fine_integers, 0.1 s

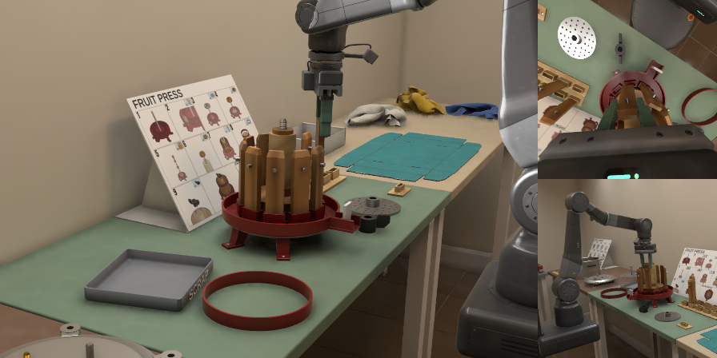R 506 -70 225, 0 0 -100, -55 84 0, 33. Base. Camera -51 1274 542, 43 -86 -28, -89 -45 2
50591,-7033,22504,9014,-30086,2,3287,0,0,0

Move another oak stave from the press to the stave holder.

52925,-10004,22736,7328,-30521,-8,0,-2,2,1
